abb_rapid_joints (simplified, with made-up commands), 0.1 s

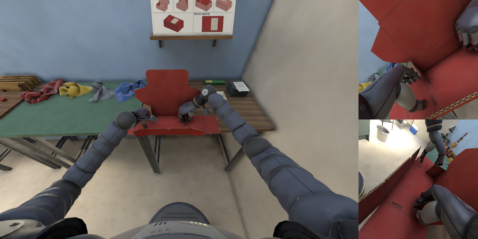R joints 52 12 -41 66 70 -82 -57, 589 -30 887, 2 0 -100, 1 100 0, 0, tips 16 38 123, 20 54 124, 5 50 124, -12 49 121, -25 51 109. L joints 24 32 -30 115 14 -77 41, 560 187 911, 19 -4 -98, -98 -2 -18, 57, tips 15 -11 125, 21 -83 125, 4 -83 125, -13 -84 122, -28 -85 109. Torso joints 716. Base. Head 1 49. Camera 124 0 1426, 66 1 -75, 1 -100 0
T_ROB_R: MoveAbsJ [51.9,12.2,-41.4,66.1,70.0,-81.8,-57.4], v10, fine, tool0;
T_ROB_R: g_MoveTo 0.0;
T_ROB_R: Set_thumb [16.4,38.4,123.1];
T_ROB_R: Set_index [20.4,53.6,124.1];
T_ROB_R: Set_middle [4.6,50.1,124.1];
T_ROB_R: Set_ring [-11.9,49.3,121.2];
T_ROB_R: Set_little [-25.0,50.9,109.0];
T_ROB_L: MoveAbsJ [23.9,31.6,-30.0,114.6,13.6,-77.3,40.6], v10, fine, tool0;
T_ROB_L: g_MoveTo 57.1;
T_ROB_L: Set_thumb [14.8,-10.7,124.6];
T_ROB_L: Set_index [21.0,-82.8,125.2];
T_ROB_L: Set_middle [4.3,-83.0,125.0];
T_ROB_L: Set_ring [-12.9,-83.6,121.6];
T_ROB_L: Set_little [-27.8,-85.0,108.9];
Set_torso [716.4];
Set_base [0.0,0.0,0.0];
Set_head [0.7,48.7];

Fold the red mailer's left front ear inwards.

T_ROB_R: MoveAbsJ [51.9,11.4,-41.7,63.3,69.9,-81.3,-58.9], v150, fine, tool0;
T_ROB_R: Set_thumb [15.8,48.2,119.9];
T_ROB_R: Set_index [20.2,49.1,122.6];
T_ROB_R: Set_middle [4.7,49.3,124.2];
T_ROB_R: Set_ring [-11.9,49.1,121.1];
T_ROB_R: Set_little [-27.4,51.4,109.3];
T_ROB_L: MoveAbsJ [21.3,41.0,-24.8,115.5,26.5,-72.4,35.3], v400, fine, tool0;
T_ROB_L: g_MoveTo 57.3;
T_ROB_L: Set_thumb [14.7,-10.6,124.7];
T_ROB_L: Set_index [21.0,-82.6,125.0];
T_ROB_L: Set_middle [3.8,-83.0,125.2];
T_ROB_L: Set_ring [-12.9,-83.4,121.5];
T_ROB_L: Set_little [-27.9,-85.0,108.9];
Set_torso [715.5];
Set_head [0.5,48.7];
